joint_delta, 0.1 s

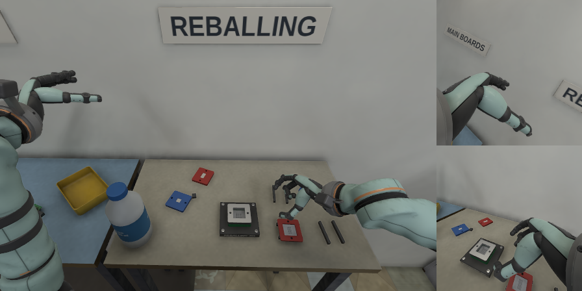R joints 14 71 -23 139 61 -59 102, 380 -192 128, 8 64 -77, 99 -12 0, 42, tips 13 2 99, 13 77 99, 5 37 62. L joints 37 10 14 133 45 -96 105, 507 196 373, 69 -70 -19, -73 -67 -17, 81, tips 13 10 103, 18 -89 104, 3 -89 105. Torso joints 348. Base. Camera 93 -21 550, 76 -8 -64, -11 -99 0

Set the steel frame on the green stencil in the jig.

done
